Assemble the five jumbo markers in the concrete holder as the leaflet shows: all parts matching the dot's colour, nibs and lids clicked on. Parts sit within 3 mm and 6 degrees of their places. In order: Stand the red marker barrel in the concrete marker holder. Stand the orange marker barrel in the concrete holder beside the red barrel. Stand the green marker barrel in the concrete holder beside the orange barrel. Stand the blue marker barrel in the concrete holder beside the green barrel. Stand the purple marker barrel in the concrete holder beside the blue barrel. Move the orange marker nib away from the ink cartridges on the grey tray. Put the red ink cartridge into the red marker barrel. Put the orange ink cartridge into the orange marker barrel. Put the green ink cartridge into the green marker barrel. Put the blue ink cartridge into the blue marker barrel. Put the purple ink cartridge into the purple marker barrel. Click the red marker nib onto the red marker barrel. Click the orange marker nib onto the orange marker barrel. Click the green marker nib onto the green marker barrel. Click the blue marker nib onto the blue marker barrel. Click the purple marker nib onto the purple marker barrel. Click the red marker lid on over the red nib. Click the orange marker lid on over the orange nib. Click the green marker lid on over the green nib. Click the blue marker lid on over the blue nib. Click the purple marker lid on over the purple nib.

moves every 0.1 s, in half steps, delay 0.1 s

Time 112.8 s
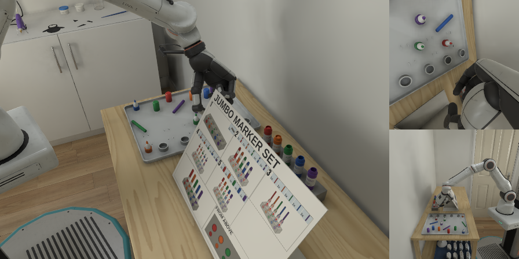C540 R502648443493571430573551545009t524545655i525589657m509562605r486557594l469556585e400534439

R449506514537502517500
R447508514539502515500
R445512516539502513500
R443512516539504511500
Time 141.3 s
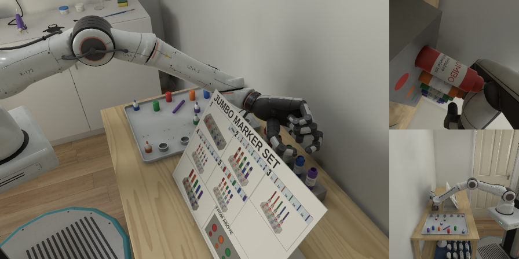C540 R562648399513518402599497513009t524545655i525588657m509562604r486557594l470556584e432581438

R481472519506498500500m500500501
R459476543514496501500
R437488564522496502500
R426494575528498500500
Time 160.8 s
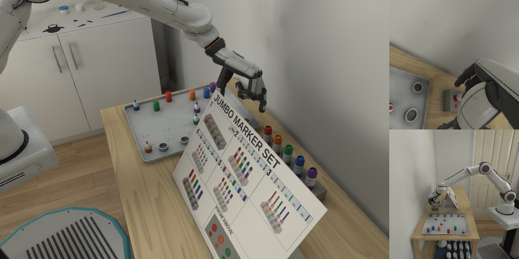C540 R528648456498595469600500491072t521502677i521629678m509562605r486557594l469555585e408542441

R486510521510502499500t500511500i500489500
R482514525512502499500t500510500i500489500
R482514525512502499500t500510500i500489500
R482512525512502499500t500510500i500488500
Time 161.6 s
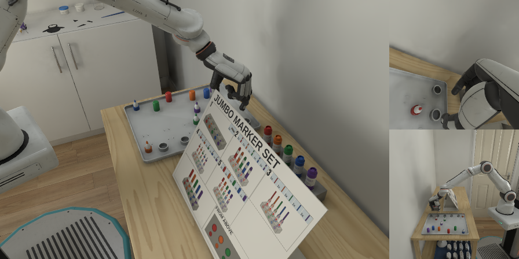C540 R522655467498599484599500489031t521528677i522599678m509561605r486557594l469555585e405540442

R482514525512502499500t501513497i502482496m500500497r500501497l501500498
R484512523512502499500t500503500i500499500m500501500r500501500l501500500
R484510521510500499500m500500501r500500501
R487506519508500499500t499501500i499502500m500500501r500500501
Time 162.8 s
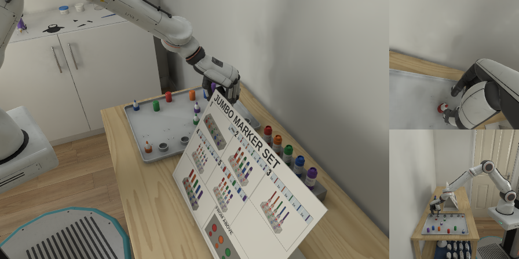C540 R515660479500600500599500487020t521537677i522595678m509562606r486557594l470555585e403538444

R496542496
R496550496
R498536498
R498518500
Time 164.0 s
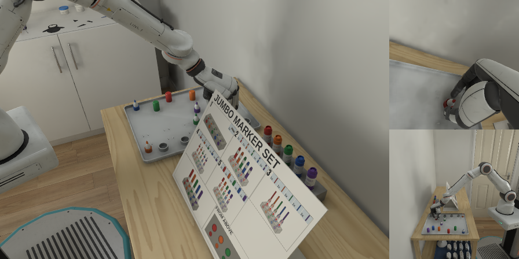C540 R515670479500600500599500487012t521544677i522591678m509562606r486557594l470555585e407542445

Rt500504500i500496500
Rt500504500i500496500
Rt500505500i500496500
Rt500505500i501495500
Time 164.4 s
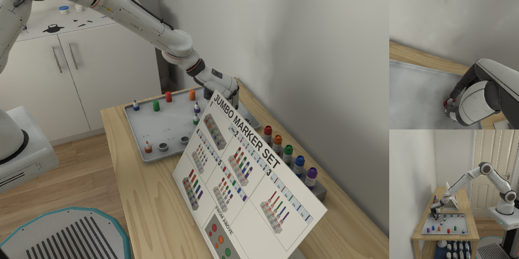C540 R515670479500600500599500487005t522548677i522586678m509562606r486557594l470555585e407542445

Rt500504499i501496499m500500499r500500499
Rt500508497i501492497m500500496r500500496l500501497
Rt501512495i502488495m500499495l501500496
Rt501512496m500500495r500500496l501501496
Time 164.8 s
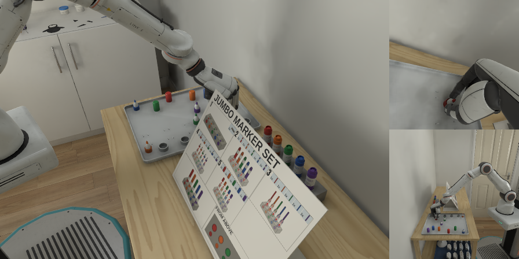C540 R515670479500600500599500487002t521550677i522585678m509562604r486557593l470556584e407542445

Rt502513497i502488497m500500495r500500496l501501496
Rm500500496r500500496
Rm500500496r500501496l500501497
R498494500t501513496i502487496m500500496r500501496l500501497
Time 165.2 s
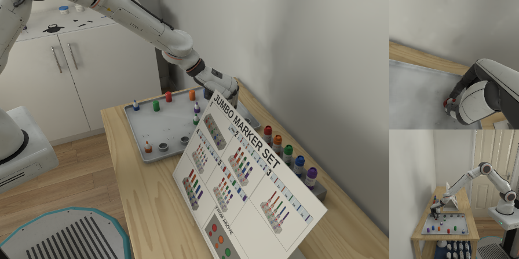C540 R515670479500600500599500487001t522551677i523584678m509562598r486557587l470557578e407542445

R498478498t501514495i502486495m500500496r499501496l500501497
R500458496500502500500m500500496r499501496l500501497
R505436490500506500500m500500496r499501497l500501497
R511420483500510500500
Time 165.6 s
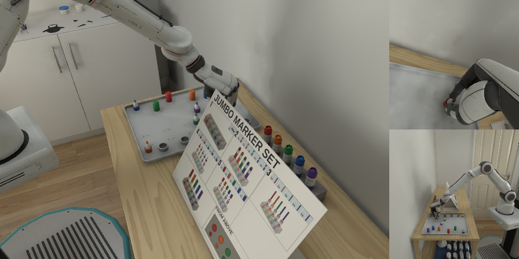C540 R515666479501600500599499486001t522550676i523584678m509562593r486558582l469558575e405540445

R520414467500514502500t502515495m500501497r500502498
R529418454500516502500
R538426443500516500500
R543434433500518500500
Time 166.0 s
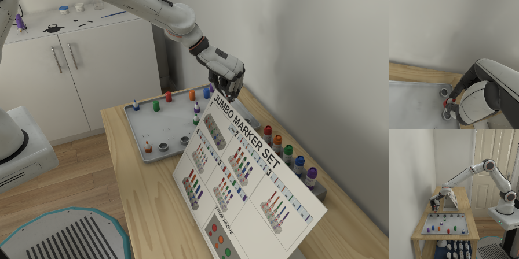C540 R519648472500600500597500477002t522551676i523584678m509563589r486560580l469559573e401536441

R547446427500518500500
R550456421500518500500
R552470416500518500500
R554482416498518500500
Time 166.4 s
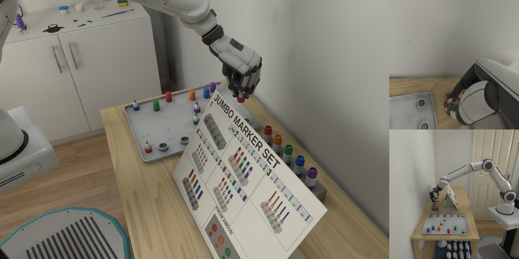C540 R530636457500600501593500464002t522551676i523584678m509563589r486560580l469559573e404537436

R554498416498516500500
R552510420498514498500
R539522437498512498500
R527526456498508498500
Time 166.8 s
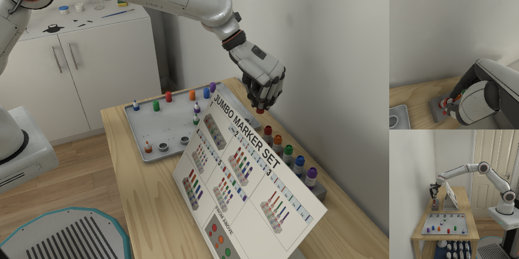C540 R542636439499600501588501453002t522551676i523584678m509563589r486560580l469559573e412543431

R514524477
R503518492
R498508500
hold
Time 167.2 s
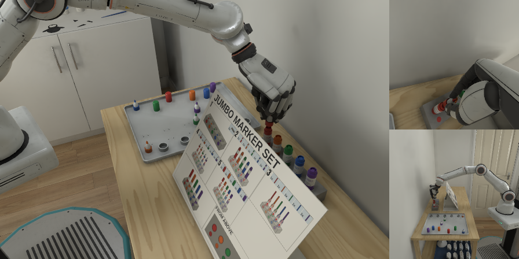C540 R546641432499600501587501450002t522551676i523584678m509563589r486560580l469559573e416548430

hold
hold
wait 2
R496496502
hold
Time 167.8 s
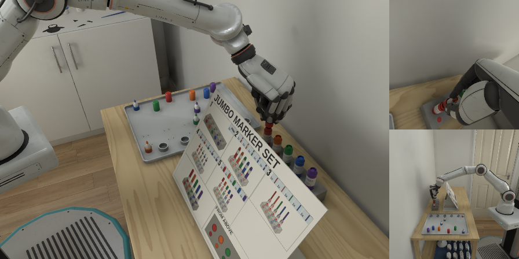C540 R546641432500600500587500450002t522551676i523584678m509563589r486560580l469559573e416548430

R498498502
hold
hold
R496504502500500498500
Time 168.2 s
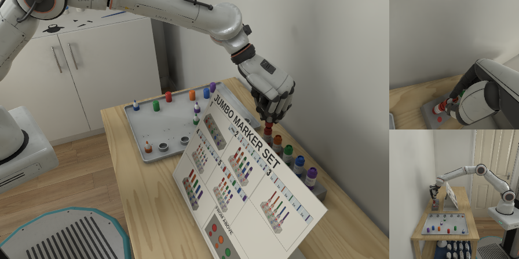C540 R546641433500600500587500450002t522551676i523584678m509563589r486560580l469559573e416548430

R496512504500500496500
R496516502
R498512500
hold
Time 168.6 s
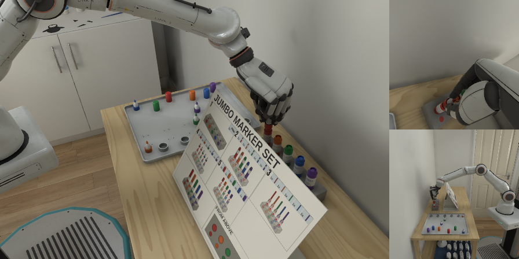C540 R546644433502600500587499450002t522551676i523584678m509563589r486560580l469559573e416548430

hold
hold
R496498500
hold
R498500500
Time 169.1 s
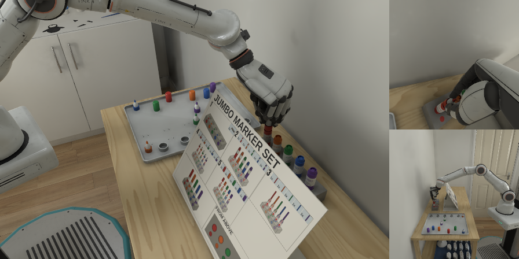C540 R545645433502600500587499450002t522551676i523584678m509563589r486560580l469559573e416548430

R498508500498500500500
R496516500
R494520502
R492526499
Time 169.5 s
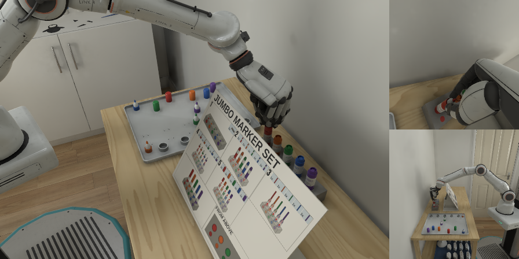C540 R545646433502600499587498450002t522551676i523584678m509563589r486560580l469559573e417548430

R492528499t503514496m500501500
R492524499t501514496
R494516500500502502500
R496506500
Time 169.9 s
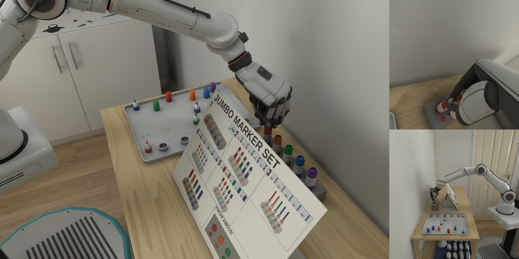C540 R545646433503600499587497450002t522551676i523584678m510564589r486560580l469559573e416548431

R498496500
R498490498
R498488498
hold
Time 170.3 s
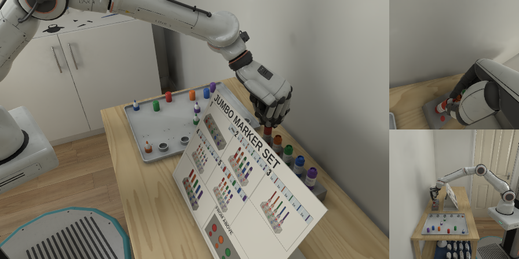C540 R545646433502600499586498450002t521551676i523584678m510564589r486560580l469559573e416548431

R498494500
hold
R498498500t502518494i503482494
R498502500t503530488i505471488m500499502r500500501l500500501
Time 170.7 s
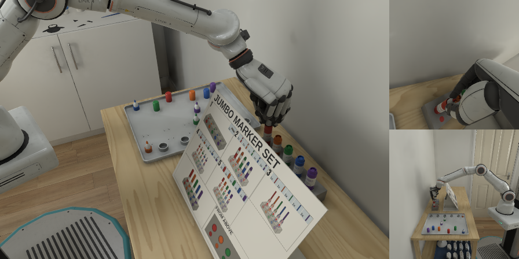C540 R545645433502600499586498450002t521551676i523584678m510564589r486560580l469559573e416548431

R498506500t503528489i504473489m500499501
Rt501509497i501491497m499500500r500500499l501500500
Rt500499500i500501500m500501499r500500499l500500499
Rt500498500i500502500
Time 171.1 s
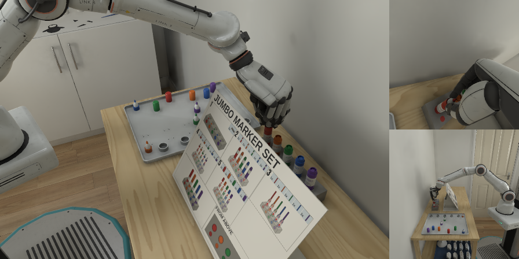C540 R545646433502600499586498450002t521551676i522584678m509564590r486560580l469559573e417548431

Rt500498500i500502500
Rt500497500i500502500
Rt500493500i499505500m500499502r500499502l501499502
Rt500490500i499509500m499501505l502497504
Ri499507500m499499507r500498508l502496505
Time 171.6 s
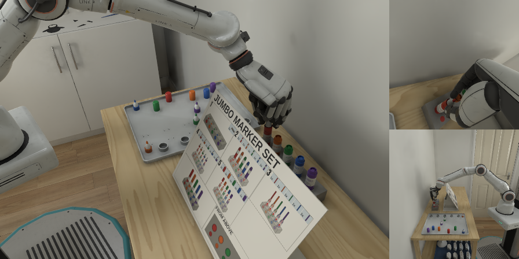C540 R545646433502600499586498450011t521544676i522590678m510564590r486559581l469558573e416548431

Rm499498511l501498507
hold
Rt500499501m500501505r500500503l500500503
Rm500500503r500500503l500500503
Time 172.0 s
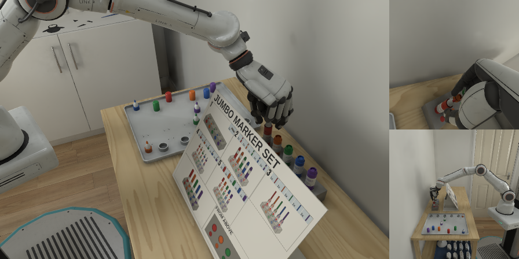C540 R545646433502600499586498450019t521538676i521596678m509562601r486558588l470555581e416548431

Rm500500503
Rr499500503l501500502
Rm500500502r500500503l501500502
hold
R498494500r500499501
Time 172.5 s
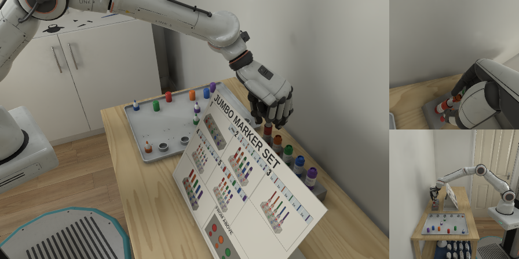C540 R545646433502600499586498450020t521538677i521596678m509561604r486558592l470555584e416548431

R498478500
R496456502
R494432506500502500500
R489418513500506500500
